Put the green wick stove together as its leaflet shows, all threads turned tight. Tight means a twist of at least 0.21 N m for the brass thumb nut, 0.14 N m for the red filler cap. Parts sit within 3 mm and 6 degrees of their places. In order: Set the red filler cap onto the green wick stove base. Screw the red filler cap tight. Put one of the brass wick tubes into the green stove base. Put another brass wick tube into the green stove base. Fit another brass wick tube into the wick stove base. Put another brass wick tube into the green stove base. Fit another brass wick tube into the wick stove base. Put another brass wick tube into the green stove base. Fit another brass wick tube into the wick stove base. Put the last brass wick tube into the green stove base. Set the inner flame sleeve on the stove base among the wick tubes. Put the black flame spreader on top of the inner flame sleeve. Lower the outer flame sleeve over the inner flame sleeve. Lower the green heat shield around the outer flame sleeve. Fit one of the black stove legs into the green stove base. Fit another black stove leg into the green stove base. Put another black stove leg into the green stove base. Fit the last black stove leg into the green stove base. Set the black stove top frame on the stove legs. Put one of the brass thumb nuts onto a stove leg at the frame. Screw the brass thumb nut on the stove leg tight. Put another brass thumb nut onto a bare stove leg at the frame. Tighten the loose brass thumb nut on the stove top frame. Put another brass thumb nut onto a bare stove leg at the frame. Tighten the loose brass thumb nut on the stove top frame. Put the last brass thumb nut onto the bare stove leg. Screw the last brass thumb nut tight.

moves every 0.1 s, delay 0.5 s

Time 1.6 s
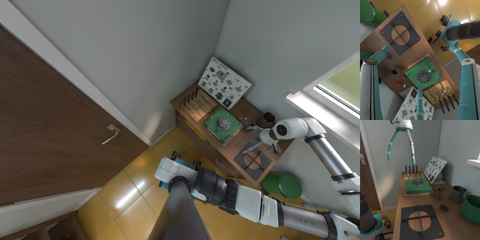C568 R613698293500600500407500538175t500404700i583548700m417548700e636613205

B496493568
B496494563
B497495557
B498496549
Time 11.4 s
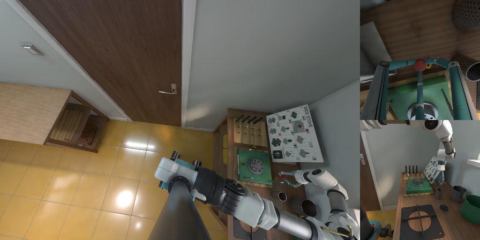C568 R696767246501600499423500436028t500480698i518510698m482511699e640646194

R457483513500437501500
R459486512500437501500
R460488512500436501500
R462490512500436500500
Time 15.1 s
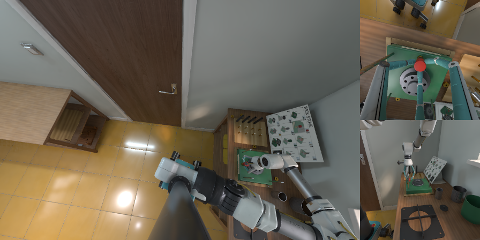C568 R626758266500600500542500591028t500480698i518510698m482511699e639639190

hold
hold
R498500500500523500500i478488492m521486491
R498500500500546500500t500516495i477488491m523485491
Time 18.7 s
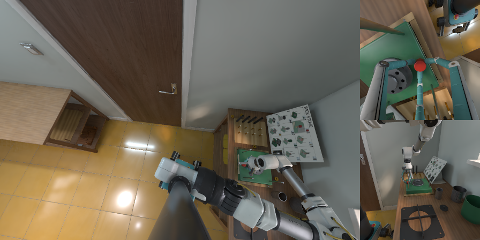C568 R625765266500600500458499591031t500479698i519511699m481511699e640644192

Ri502501501
R498498500500496500500
R498498499500476500500
R498498499500453500500e499501498
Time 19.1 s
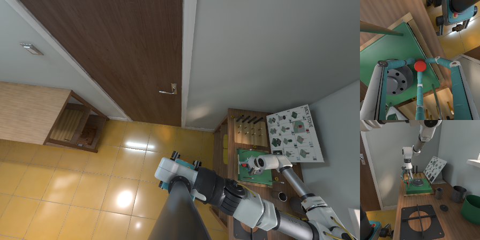C568 R625765266500600500460499592037t500475699i522512699m478513699e640644192

R498498499500434500500
R498498500500426500500
R498498500500423499500
R498498500500422499500
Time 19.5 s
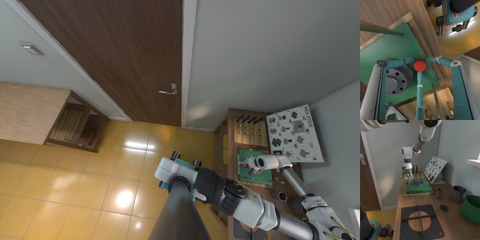C568 R625765266500600500454499589043t500472699i525514700m476514699e640644192

R498498500500421499500
R498498499500421500500
R498498500500421500500
R498499500500422500500
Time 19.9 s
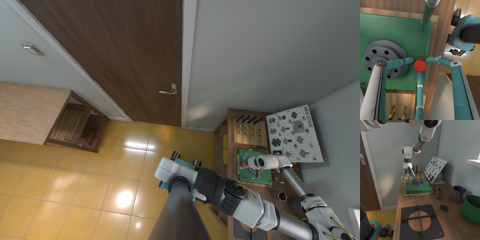C568 R625765266499600500406499534043t500472699i525514700m476514699e640645192

R499499500500421500500
R499499500500421500500
R499499499500421500500
R498499499500422500500e499500497
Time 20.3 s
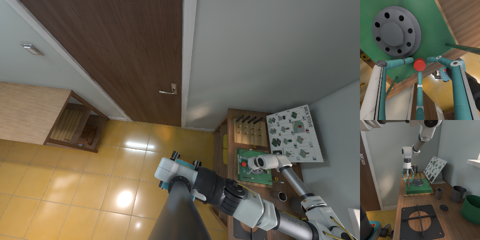C568 R625765266500600500413500450043t500472699i525514700m476514699e640645192

R498498499500422500500
R498498500501421500500
R499499500500421500500
R499499500500425500500t500503500i497499500m501499501
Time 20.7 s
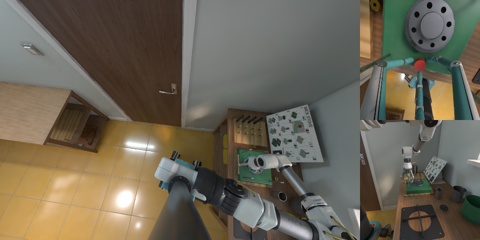C568 R625765266500600499482499402043t500472699i525514700m476514699e640644193

R499499500500445500500t500508500i492496500m506496501
Rt500502500i497498499m502499500
Rt500508498i489494497m511494497
Rt500514495i482489493m518490493
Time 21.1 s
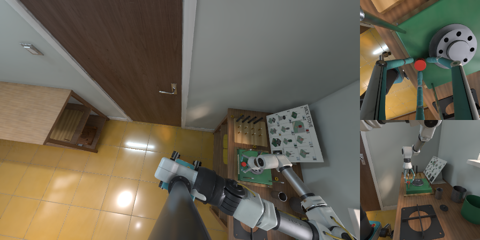C568 R625764266500600500563500422043t500472699i524514700m476514699e640644192

Rt500511497i486492496m512493496
Rt500511497i485490495m513493496
Rt500512497i484490494m514492495
hold
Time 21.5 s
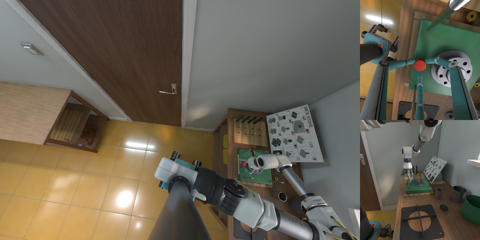C568 R625764266500600500591500459033t500477699i520512699m480511699e640644192

hold
Rm515492495
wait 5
R498497499
hold
hold
R498497500500524500500t500513496i481488493m517491494
R498498500500548500500t500514495i480487492m518491493
R498498500500567499500
R498497500500574499500t500515496i478488492m517489494
R499497500500577499500m517488493
R499497499500578500500t500515495i477489491
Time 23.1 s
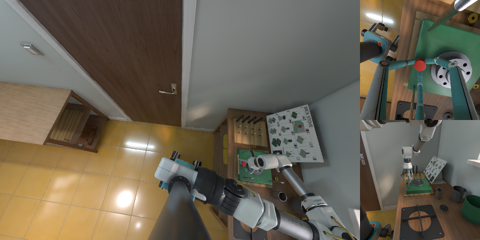C568 R625765266500600500591500460028t500480699i518511699m483510698e640644192

R499498499500579500500t500516495m518488493
R499498499500579500500i477488491m519488493
R498497499500579500500t500517495i477488491m520488492
R498497499500579499500t500518494i476487490m521488491
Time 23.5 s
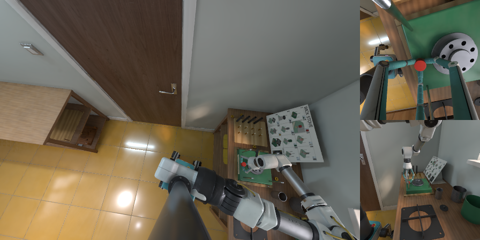C568 R625765266500600500554500416027t500480698i519510699m484511698e640644192

R498497499500579499500e499500497
R498497499500579500500m521488492
R498497500500579500500
R498497500500579500500
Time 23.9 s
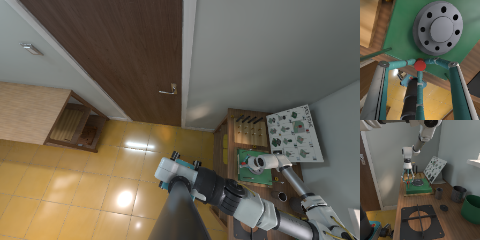C568 R625765266500600500461499408027t500479699i517510699m483510699e640644192

R498497500500579500500
R498497499500579500500
R498497499500579500500
R498497499500575500500t500513496i482490493m516490494
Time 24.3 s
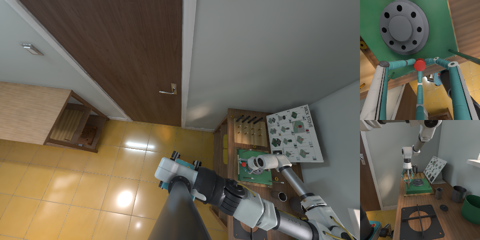C568 R625765266500600500408500460027t500480698i517510699m483510699e640645192

R498497500500554500500t500504499i494497498m506497498
R498497500500531500500t500499500i501500500m499500500
Rt500499500i501501500m499501500
Rt500499500i501501500m499501500
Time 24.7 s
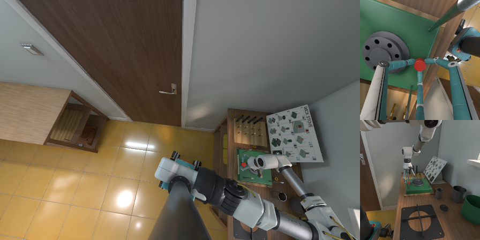C568 R625765266500600500416500554027t500480698i517510699m483510699e640645192

Rt500498500i501501500m499501500
Rt500496500i504502500m496502500
Rt500495500i504502500m496502500
Rt500497500i503502500
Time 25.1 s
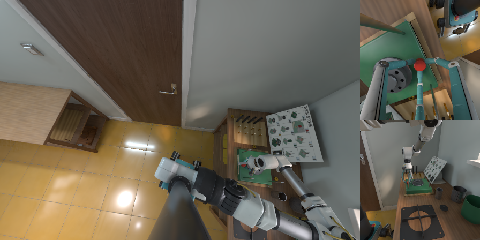C568 R625765266500600500456500590030t500478699i519511699m482511699e640645192

Rm498501500
R498499499500496500500
R498499499500476500500i501500500
R498499500500452500500
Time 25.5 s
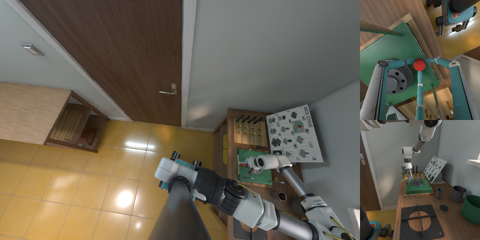C568 R625765266499600500460500592036t500475699i521512699m479512699e640645192

R499499500500434500500e499503497
R499499500500425499500
R499499500500422499500
R498499500500420500500
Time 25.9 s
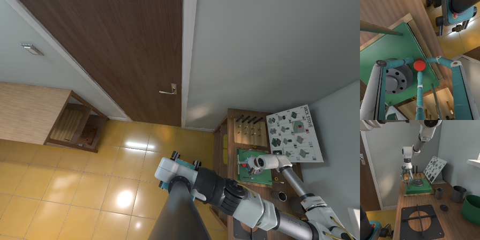C568 R625765266499600500459500591043t500472699i524514699m476514699e640645192

R498499500500420500500
R498499500500420500500
R499499500500420500500
R499498500500420500500
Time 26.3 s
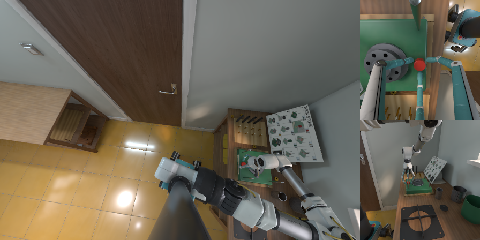C568 R625765266499600500415499552043t500472699i525514699m476514699e640645192

R498498500500420500500
R498499499500420500500
R498499499500420500500
R499499499501420500500
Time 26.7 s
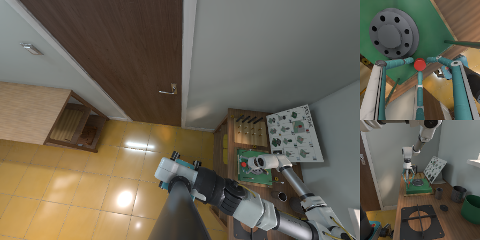C568 R625765266500600500405499468043t500472699i525514699m476514699e640645192

R499499500501420500500
R499499500500421500500
R498499500500421500500
R498499500500424500500t500501500i498499500m501499500
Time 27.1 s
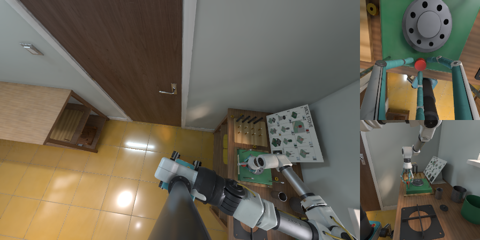C568 R625764266500600499465499407043t500472699i525514699m476514699e640645192

R498499499500444500500t500507500i493496500m506496500
Rt500502500i499500500m501499500
Rt500505499i493497498m507496498
R499498500t500511497i485491495m515491495
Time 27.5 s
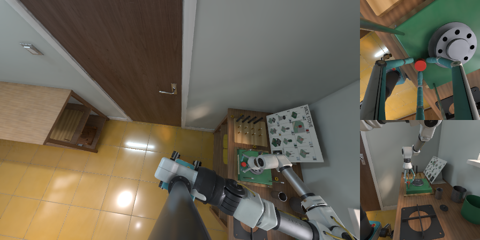C568 R625765266500600500558500419043t500472699i524514699m476514699e640644193

Rt500518495i476486492m523487492
Rt500517495i477487492m523488492
Rt500516495
hold
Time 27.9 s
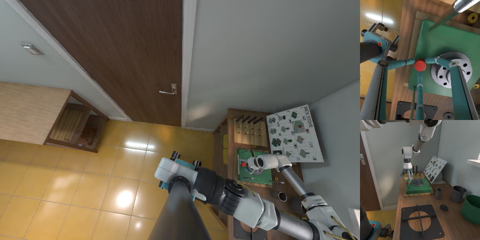C568 R625765266500600500593500463034t500477699i520512699m479512699e640644193

hold
R498499500500524500500t500520494i474483489m528486489
R498499500500548500500t500521493i472483488m529485488
R498499500500568500500
R499498500500575500500i470484487m527483488e499501498
R499498500500578499500
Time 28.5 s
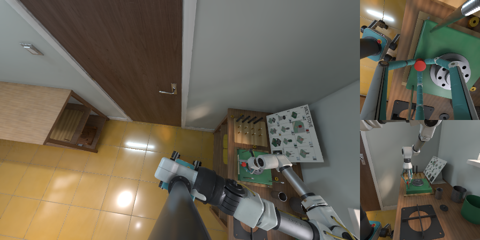C568 R625765266500600500594500466028t500480698i517511699m482510698e640644193

R499498500500579499500
R498499500500580499500
R498499500500580500500
R498499500500580500500
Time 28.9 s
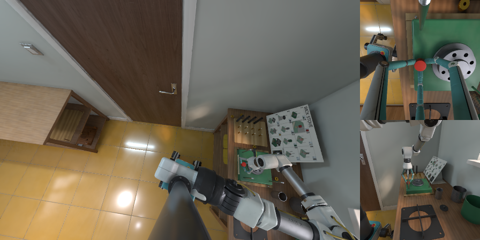C568 R625765266500600500566500425027t500480698i518510699m483511698e640644193

R498498500500580500500
R498498500500579500500
R498498500500579500500
R498498500500579500500
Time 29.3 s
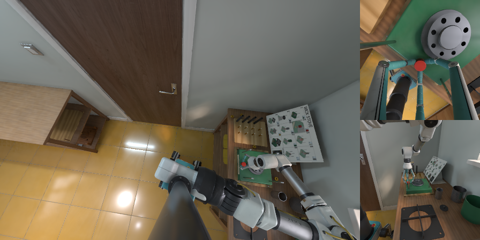C568 R625765266500600500497500400027t500480698i518510699m482510698e640645193

R498498500500577500500e499500496
R498498500500563500500
R498498500500546500500
R498498500500532500500
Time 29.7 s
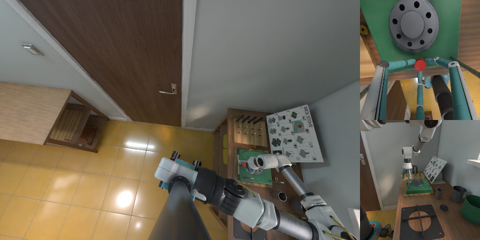C568 R625765266500600499421500439027t500480698i518510699m483511698e640645193

R498498500500525500500i469486487
R498498500500523500500m526481488
R498498500500522500500
R497498500500522500500i467489487m524480488
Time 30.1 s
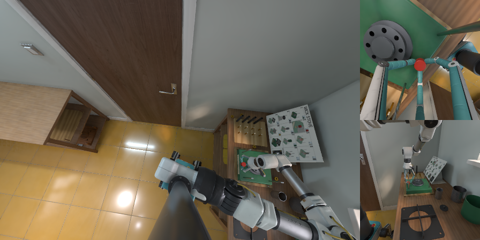C568 R625765266500600500403500523027t500480698i518510699m483510698e640646192

R497498500500522500500
R497498500500522500500i466491487m523479489
R498498500500521500500
R498498500500516500500m523478488
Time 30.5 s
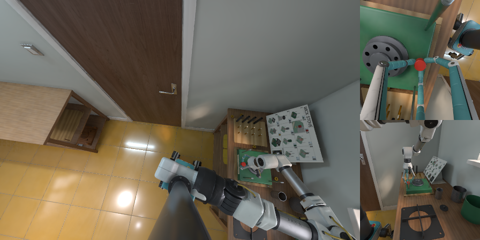C568 R625766266499600500412500548027t500480698i519508699m484512698e640646192

hold
Ri465492487m522477488
hold
Ri465493486m522476488
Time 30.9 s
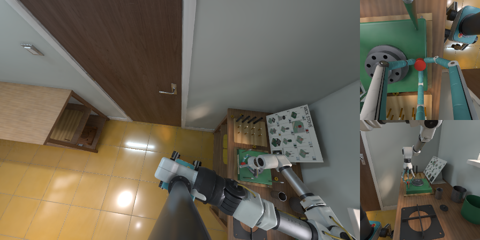C568 R625766266499600500428500569027t500480698i519508699m484512698e640646192

hold
Rt500510497i482496495m511488495
Rt500499500i500500501m501500500
Ri501501500m499500500
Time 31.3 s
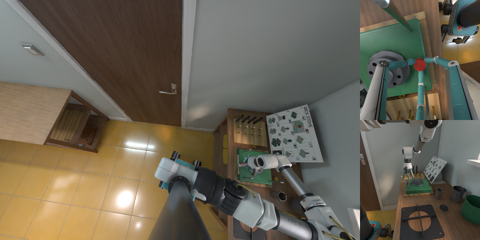C568 R625766266499600500435500576027t500480698i519508698m484512698e640646192

R498498499t500499500i501501500m498500500
Rt500499500i501502500m498500500
Rt500498500i501502500m498501500
Rt500497500i502502500m498501500
Rt500498500i502502500m497501500
Rt500498500i502503500m497500500
Rt500498501i501503500m497500501
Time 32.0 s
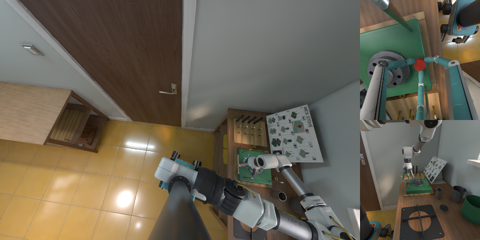C568 R625765266499600500436500577033t500477698i522509699m482514698e640646192

R498493500t500498501m497500501
R498483500
R504469502500501499500t500504500i495498500m504497500
R516457506500504499500t500510500i490495500m509494500
R530457514500506500500t500503500i499500500m501499500
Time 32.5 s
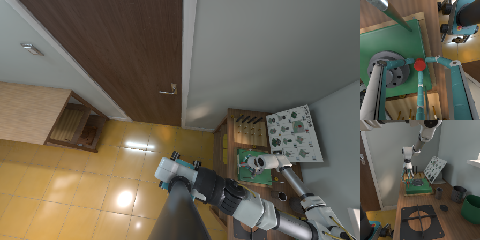C568 R625765266499600500436500577039t500474698i524511699m479515699e640646192

R546468523500508500500t500507498i492495497m509495497
R555481532500509500500t500502500i498499500m502498500
R558492540500510500500t500503501m503498501
R555497548500510500500t500502502i499500502
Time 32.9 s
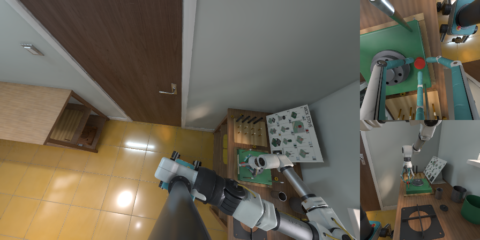C568 R626760266500600500436500577036t500475699i521512699m479513699e639642190

R549500554500511500500t500508497i489494496m511494496
R541501560500511499500t500501500i499499500m501499500
R534502565501511499500i502501501m498501501
R524504569501511499500
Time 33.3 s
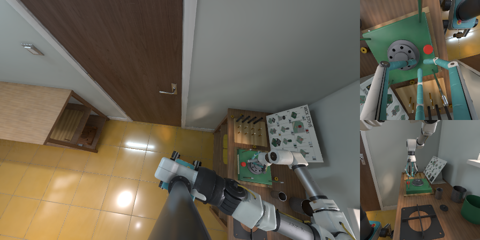C568 R638751273500600500442500582021t500482698i515508698m486508698e640643191

R516505572500511499500e504540567
R507509571500510499500
R501512570500509498500
R496515559500507498500
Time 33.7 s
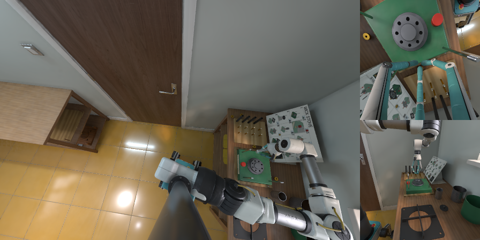C568 R656751292499600500453500588013t500486699i511506698m489506698e645661208

R495518542500506499500
R496516524
R497510511501502499500
hold
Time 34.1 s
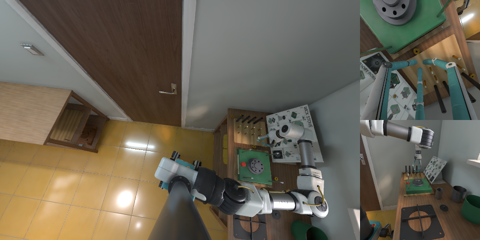C568 R661753314498600500464500593018t500484700i513508699m487508699e645673229

hold
hold
hold
R499506499
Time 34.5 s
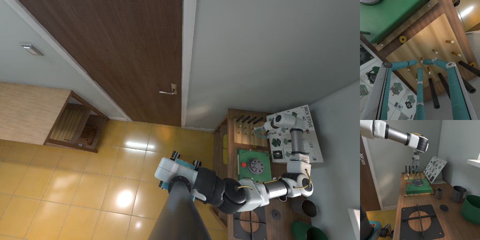C568 R660759327499600499470500595018t500484700i513508699m486508699e643678240

R499513499
R498521499
R498523500
R498523500
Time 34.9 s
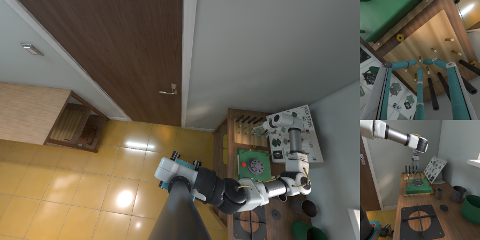C568 R660760328500600500470500595018t500484700i513508699m487508699e643678240

R499519499
R499512499
R499506499
hold
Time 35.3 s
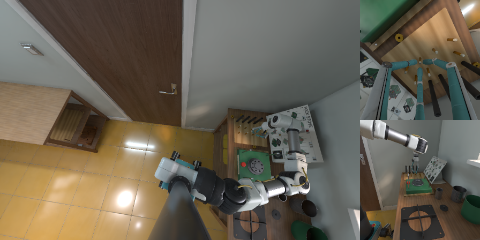C568 R660765328500600500470500595018t500484700i513508699m486508699e642680241

Rt500503500i498499500m502499500
Rt500505500i496498500m504498500
Rt500506500m504498500
Rt500506500i496498500m504498500
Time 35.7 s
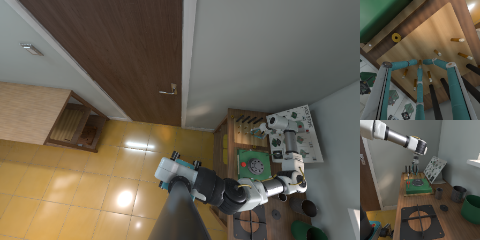C568 R660770328500600500470500596018t500484700i513508699m487508699e642682241

Rt500506500i496498500m504498500
Rt500506500i496498500m504497500
Rt500503498i496497498m504497498
Rt500507496i491494495m510494495
